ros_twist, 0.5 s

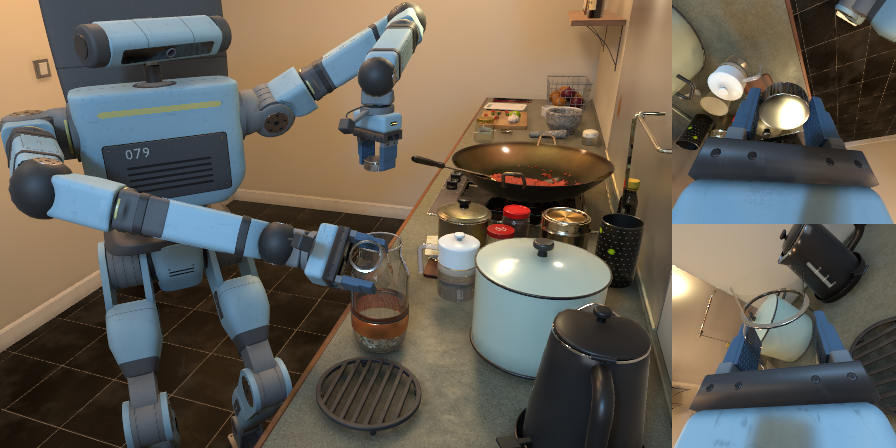R 753 230 229, 71 70 -9, 47 -56 -68, 63. L 473 385 311, 0 0 -100, -96 -26 0, 52. Camera 1445 -132 640, -84 36 -40, 41 91 -3

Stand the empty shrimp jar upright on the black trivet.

right_twist: {linear: {x: 0.040, y: -0.029, z: -0.111}, angular: {x: -0.49, y: -0.54, z: -0.02}}
right_gripper: {position: 0.053}
left_twist: {linear: {x: 0.054, y: -0.030, z: -0.221}, angular: {x: 0.00, y: 0.00, z: 0.00}}
left_gripper: {position: 0.042}
